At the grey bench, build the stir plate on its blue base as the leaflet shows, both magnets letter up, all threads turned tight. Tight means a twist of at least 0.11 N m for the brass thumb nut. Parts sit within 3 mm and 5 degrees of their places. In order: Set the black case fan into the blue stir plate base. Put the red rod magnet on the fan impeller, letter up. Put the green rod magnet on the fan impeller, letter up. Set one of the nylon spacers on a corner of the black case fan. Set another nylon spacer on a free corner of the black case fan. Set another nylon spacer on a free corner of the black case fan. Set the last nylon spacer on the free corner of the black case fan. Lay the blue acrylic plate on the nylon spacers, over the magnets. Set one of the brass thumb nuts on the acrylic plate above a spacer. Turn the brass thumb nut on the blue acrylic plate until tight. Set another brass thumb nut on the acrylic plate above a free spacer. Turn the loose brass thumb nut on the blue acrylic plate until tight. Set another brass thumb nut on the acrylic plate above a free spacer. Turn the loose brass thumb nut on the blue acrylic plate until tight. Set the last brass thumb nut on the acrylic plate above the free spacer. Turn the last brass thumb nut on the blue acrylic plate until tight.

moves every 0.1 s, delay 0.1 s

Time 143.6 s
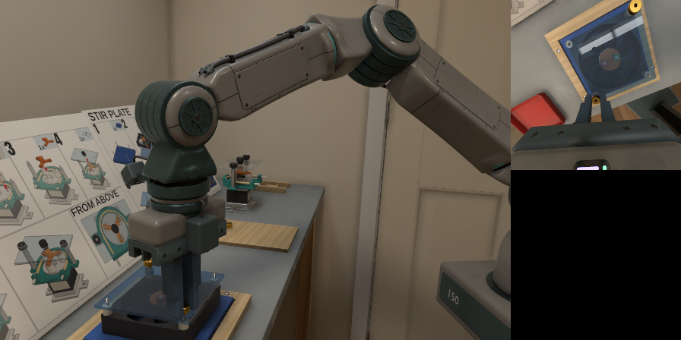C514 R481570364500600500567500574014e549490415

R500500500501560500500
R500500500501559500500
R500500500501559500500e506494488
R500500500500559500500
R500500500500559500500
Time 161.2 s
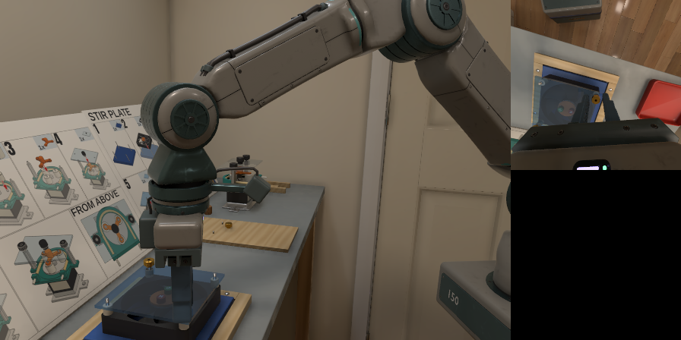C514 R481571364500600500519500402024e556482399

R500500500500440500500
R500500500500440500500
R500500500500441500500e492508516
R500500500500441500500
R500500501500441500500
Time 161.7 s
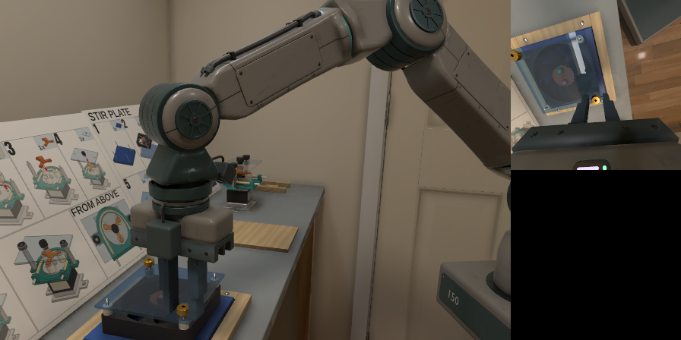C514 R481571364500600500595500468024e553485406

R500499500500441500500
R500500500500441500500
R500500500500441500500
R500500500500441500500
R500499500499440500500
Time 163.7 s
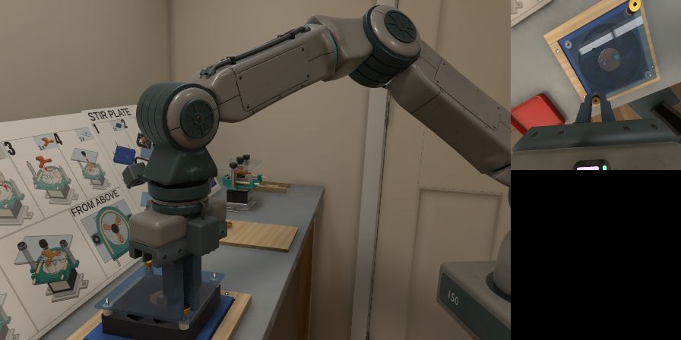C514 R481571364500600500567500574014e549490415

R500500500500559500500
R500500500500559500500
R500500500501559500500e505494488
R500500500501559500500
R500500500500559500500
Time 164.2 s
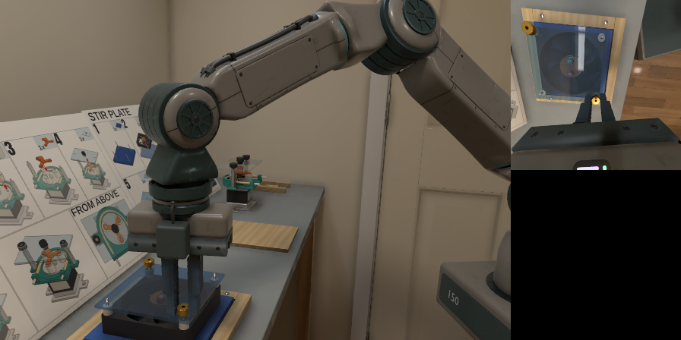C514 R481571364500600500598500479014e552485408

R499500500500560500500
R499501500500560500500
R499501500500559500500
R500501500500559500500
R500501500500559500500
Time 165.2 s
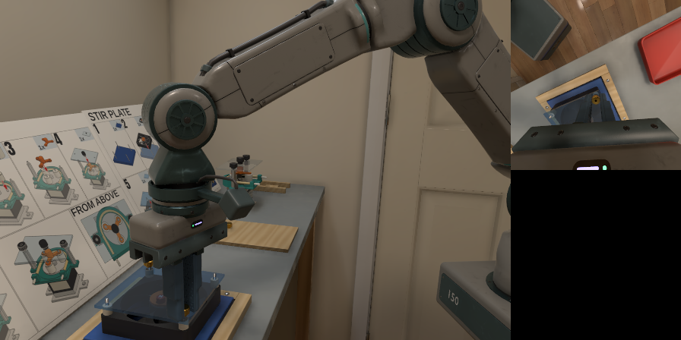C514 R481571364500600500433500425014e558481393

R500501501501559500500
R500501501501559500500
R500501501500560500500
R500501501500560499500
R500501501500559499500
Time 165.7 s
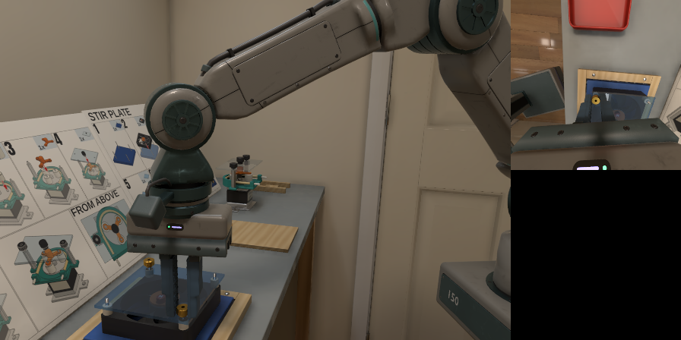C514 R481571364500600500402500521014e560481386

R500501501501555500500
R500501501501536500500
R500501501501515500510
R500501501500503500509
R500500500500496500500
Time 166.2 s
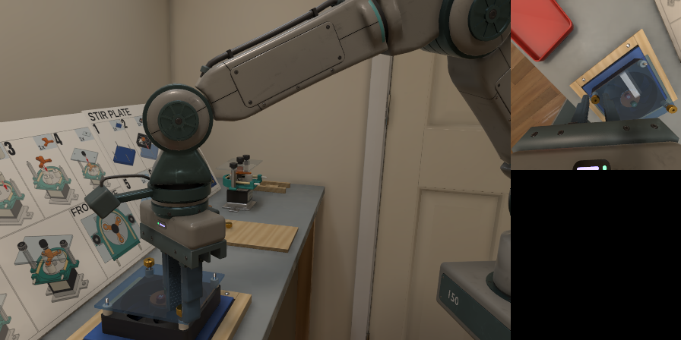C514 R481571364500600500434500575024e562482381

R501499500500476500500
R500500500500455500500
R500500500500443500500e494498517
R500500500500441500500
R500499500500441500500
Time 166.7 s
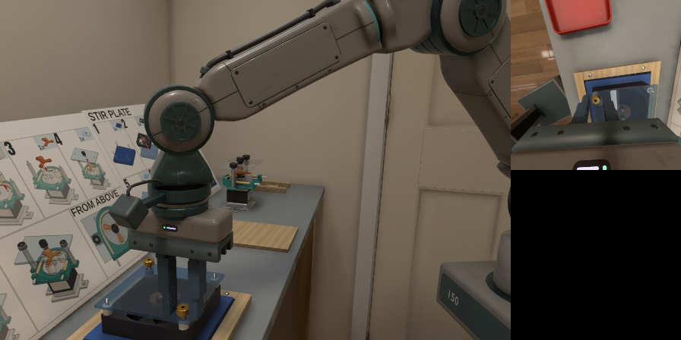C514 R481571364500600500402500522023e561481384

R500500500500441500500
R500500500500440500500
R500500500500440500500
R500499500500441499500
R500500500500441499500
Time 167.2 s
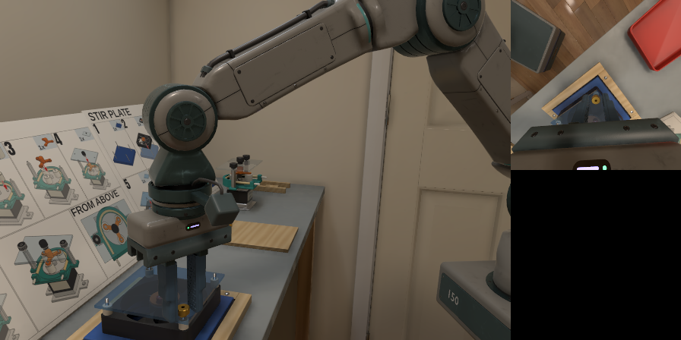C514 R481571364499600501432500427023e559481392

R500500501499441500500
R500500501499441500500
R500500500500441500500
R500500499500440500500e493505516
R501499500500440500500
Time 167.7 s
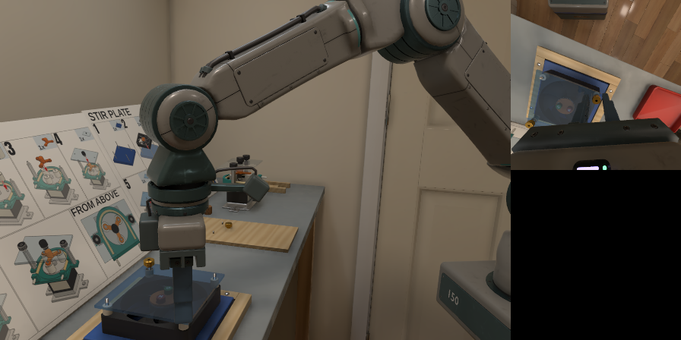C514 R481571364500600500529500404023e556482399

R500499501500441500500
R500500500500441500500
R500501499500441500500
R500500501499441500500
R501500500500441500500
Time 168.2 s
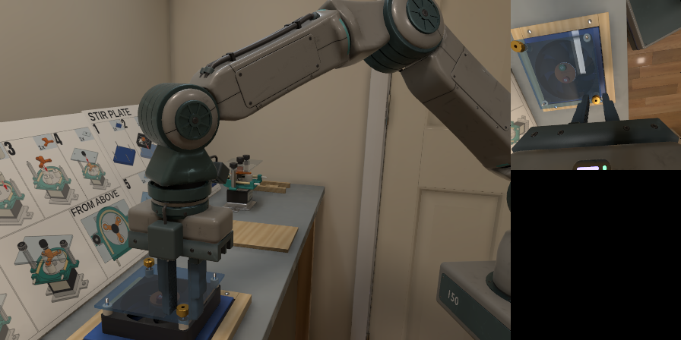C514 R481571364500600500597500477023e553485406

R500500500500441500500
R500500500500440500500e492510516
R500500501500440500500
R500500501500441500500
R501499499500441500500
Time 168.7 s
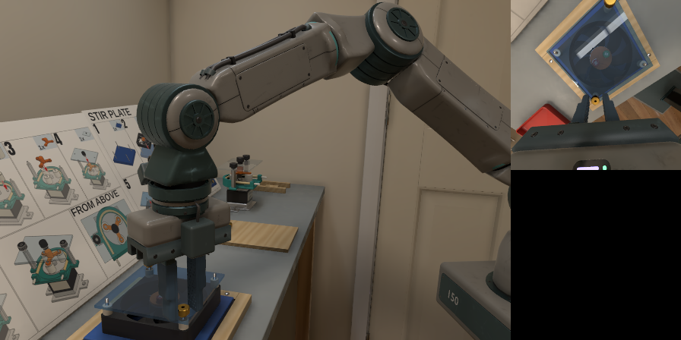C514 R481571364500600500568500573023e550489414

R500500500499445500500
R500500501499464500500
R500500500500485500500
hold
hold
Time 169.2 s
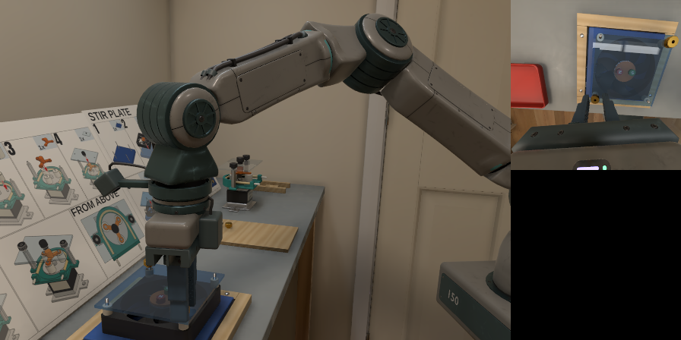C514 R481571364500600500511500599023e547492418

hold
R500500499500501500476
hold
hold
hold
R500500500500503500500
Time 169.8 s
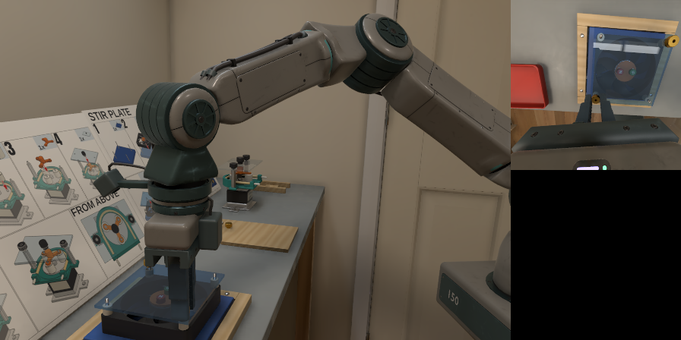C514 R481571364500600500512500599014e547492418

R500500500500523500500
R500500500500544500500
R500500500500556500500e505492490
R500500500500559500500
R500500500500559500500
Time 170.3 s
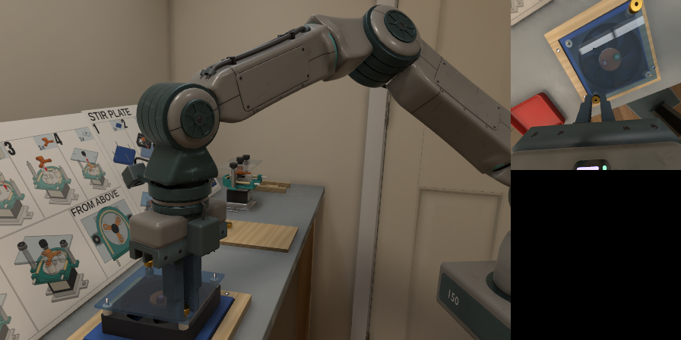C514 R481571364500600500567500575014e549490415

R500500500500559500500
R500501500500559500500
R500501500500559500500
R500501500501559499500
R500501500501559499500
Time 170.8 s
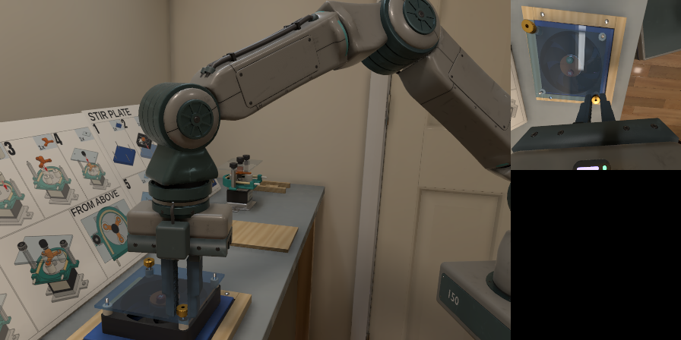C514 R481571364499600499598500480014e552485408

R500501500500559500500e505495488
R500501500500559500500
R500501500500559500500
R500501500501559500500
R500501500501559500500
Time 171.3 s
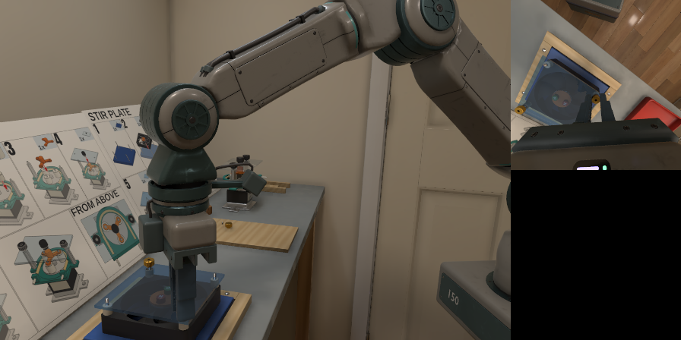C514 R481571364499600500532500405014e555483401

R500501500500559500500
R500501500500559500500
R500501500500559500500
R500501500500559500500
R500501500500559500500e503500489
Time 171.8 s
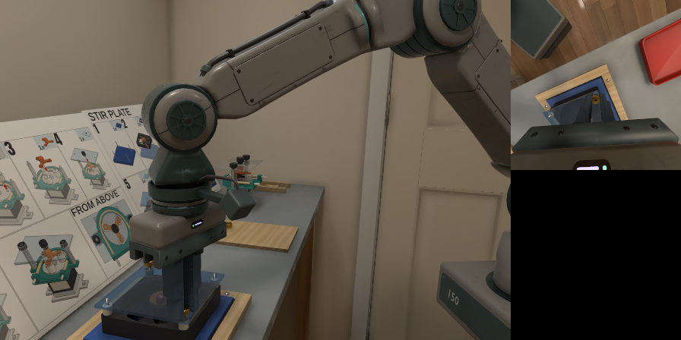C514 R481571364500600500435500424014e558481393

R500501500500560500500
R500501500500560500500
R500501500500559499500
R500501500500559499500
R500501500501560500500
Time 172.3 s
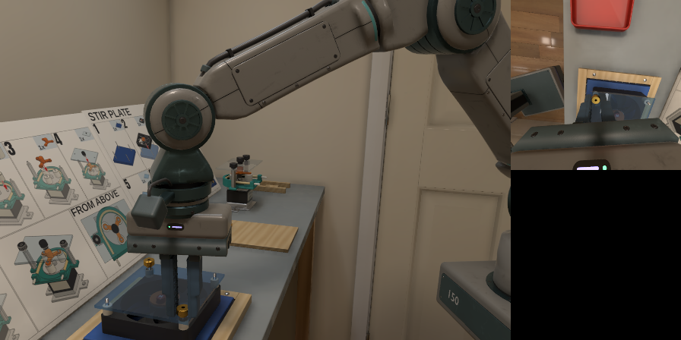C514 R481571364500600500402500518014e560481387

R500501500501556500500
R500501500500537500500
hold
hold
hold
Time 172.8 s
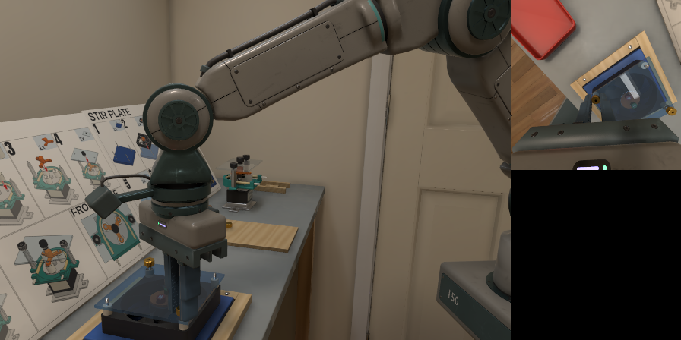C514 R481571364500600500431500573014e562482381

R500501500501519500500
R500501500501535500500
R500501500500529500500
R500501500500512500500
hold
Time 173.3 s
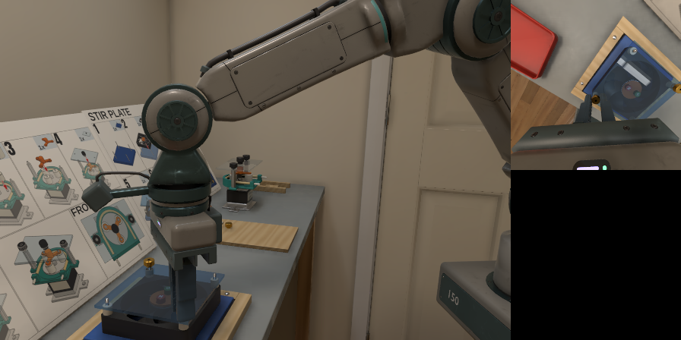C514 R481571364500600500459500591014e562482379

R500501500500501500500
R500501500500501500512
hold
hold
hold
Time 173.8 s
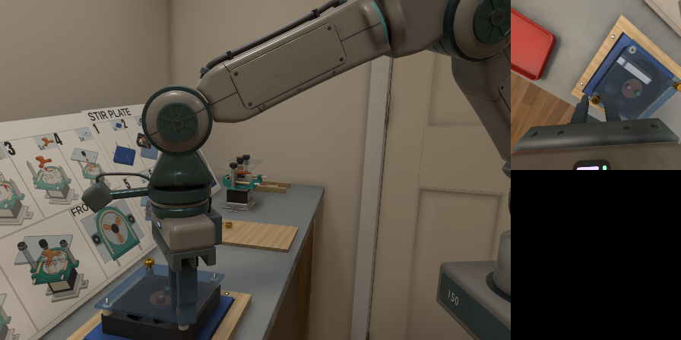C514 R481571364500600500460500592026e562482378

R500499500500497500500
R500499500500482500500
R500498500500466500500
R500497500500457500500
R500497500500456500500
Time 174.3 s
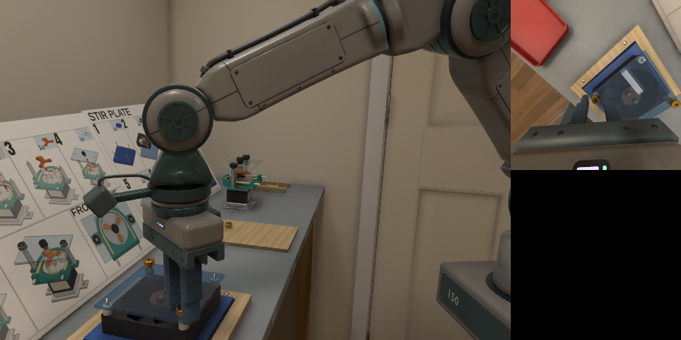C514 R481571364500600500434500575026e562482380

R500498500499456500500
R500497501499459500500e496498515
R500492501500473500500
R500487503500489500500
R501483515500495500500
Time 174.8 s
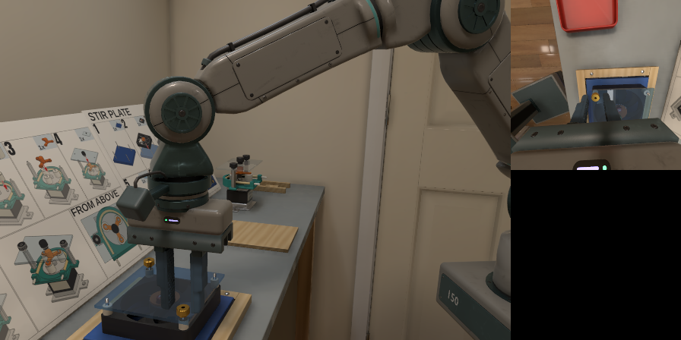C514 R481568364500600500402500522026e561481386

R502482530500494500500
R503485544500489500500
R503490550500484499500
R502496551500481499500
R502499549500481500500
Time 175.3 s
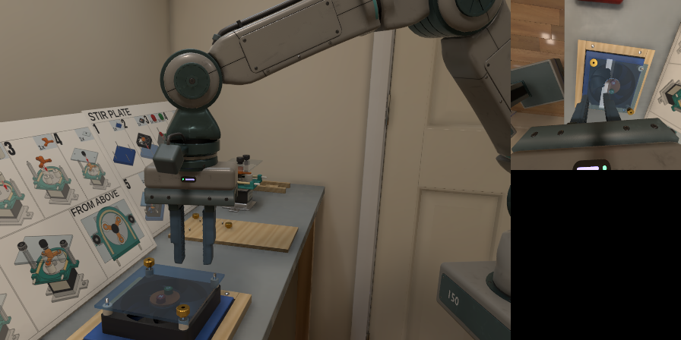C514 R483561382500600500400500503026e565475394

R503500545500481500500
R503501543500480500500
R502502542500480500500
R502503541500480500500
R502504539500481500500
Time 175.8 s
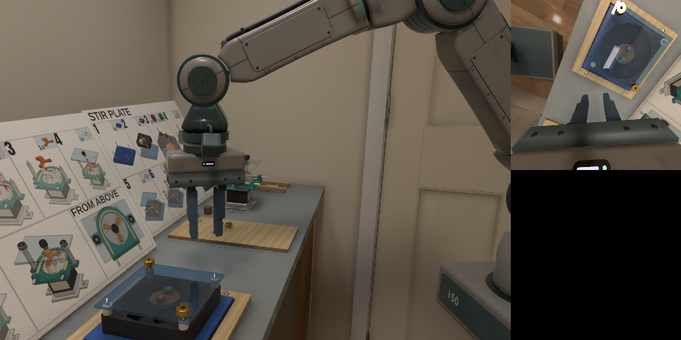C514 R484562405500600500405500469026e567472406

R502505539500481500500
R502504539500480500500
R502504539500480500500
R502506539501480500500
R502506540501481500500
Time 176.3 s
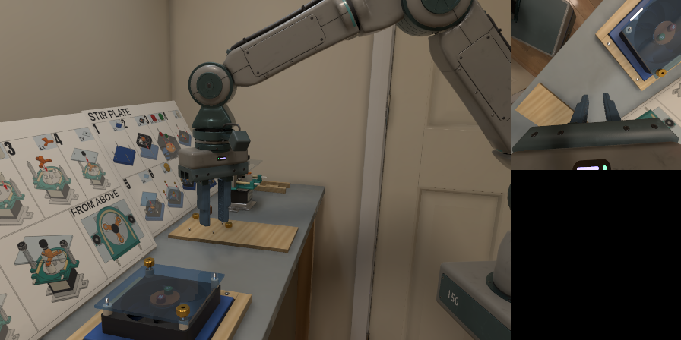C514 R486564425500600500422500438026e567472416

R502507540500480500500
R502507541500480500500
R503509543500480500500
R503510544500481500500
R502512547500481500500e497509529
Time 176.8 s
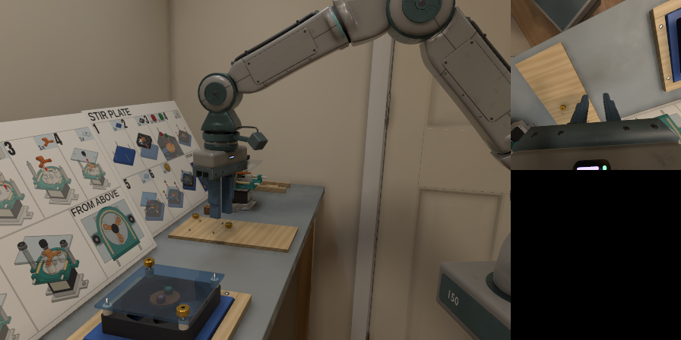C514 R487568446500600500448500415026e566474426

R502514550500481500500
R503518549500485500500
R502520543500489501500
R501521529
R501520516
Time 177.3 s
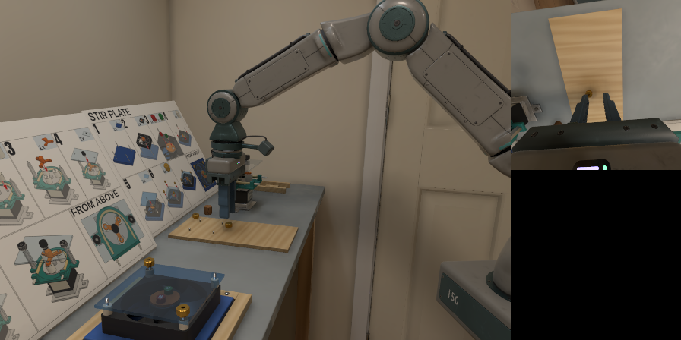C514 R489577469499600500472500404026e565480440

R501518505
R501513501
R500507500
hold
hold
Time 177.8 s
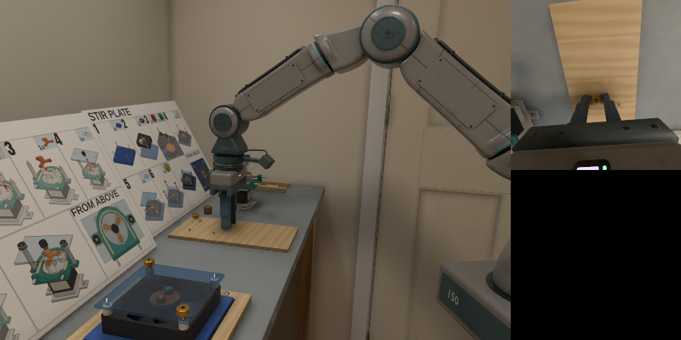C514 R489583472499600500472500404026e562484443

hold
R500500500500500500473
hold
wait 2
R500497499
R500491499
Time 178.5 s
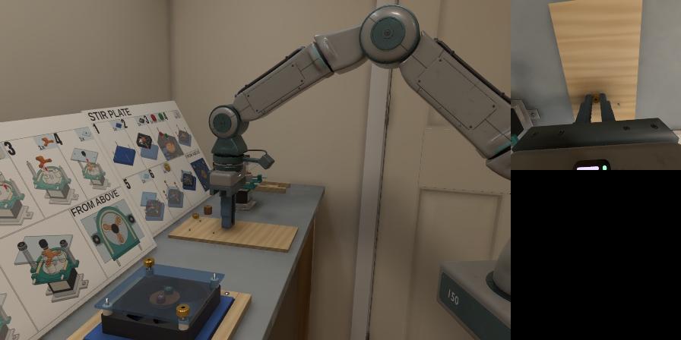C514 R489583472499600500472500404014e562484443

R499483494500499500500
R496477485500497500500
R492475471500493500500
R488477459500487499500
R487481454500482499500
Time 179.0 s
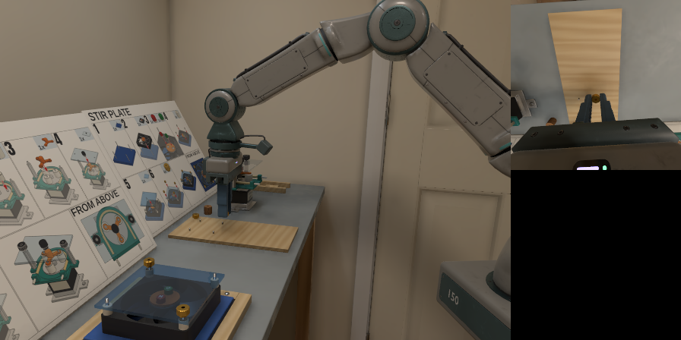C514 R487574464499600500478500402014e564480440

R486485453500480500500
R488487456500480500500
R488489458500481500500
R489491460500481500500
R489492461499480500500
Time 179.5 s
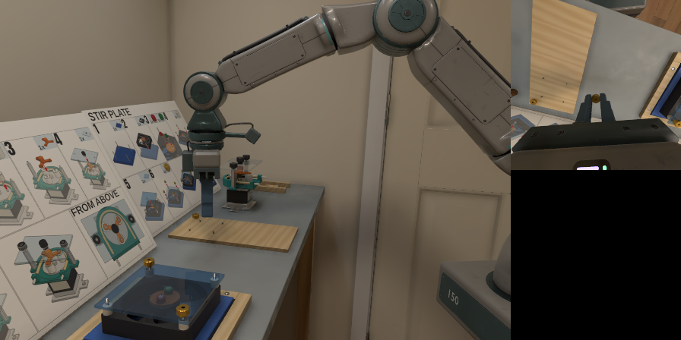C514 R480567441500600501513501401014e563479431

R489492463499480500500
R489493463500480500500
R490494463500480500500
R490494463500480500500
R489494463500481500500
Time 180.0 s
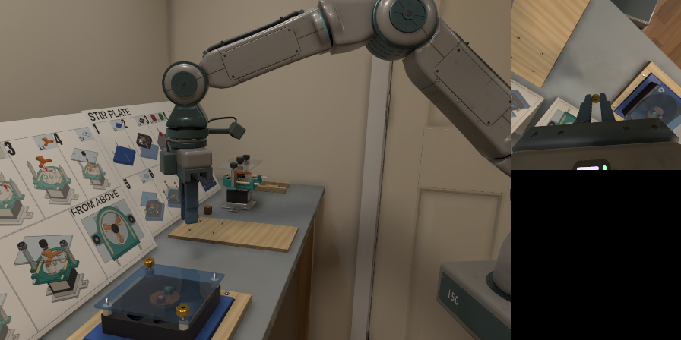C514 R474563422500600500547500412014e559480425

R489495462500481500500
R489496461500480500500
R489496461500480501500
R489497460500480500500
R488498457499481500500
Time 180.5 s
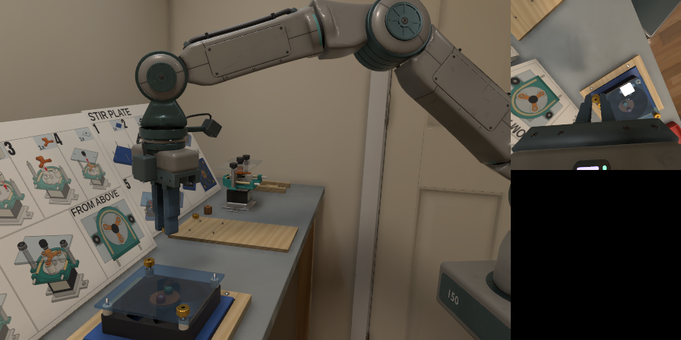C514 R468561403500600500574501433014e554484419

R487500454500481500500e483521481
R486501451500481500500
R486505451500483500500
R486509454500487501500
R490512464500492501500
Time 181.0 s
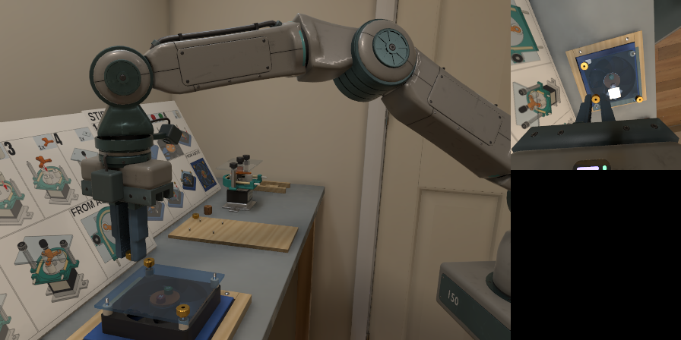C514 R461561379500600500592500460014e545496407

R494512478
R497509491499489500500
R499504497499472500500
R500501500500457500500
R500500501500452500500
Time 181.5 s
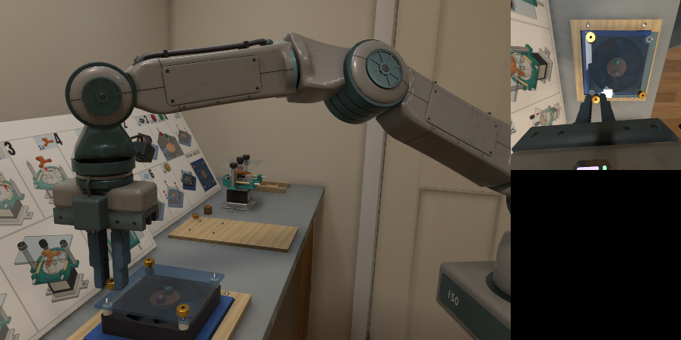C514 R458566370500600500599500489014e541503401

R500500501500451500500
R500500500500451500500
R500500499500451500500
R500500500500451500500
R500500501500451500500
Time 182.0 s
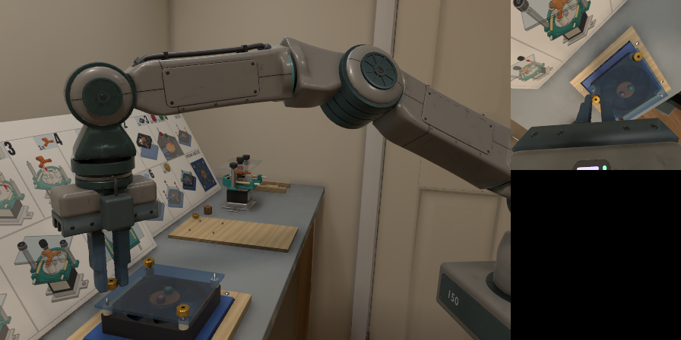C514 R458566371500600500573500568014e540505403

R500500500499451500500
R500500500499461500500
R500500500500479500500
hold
hold
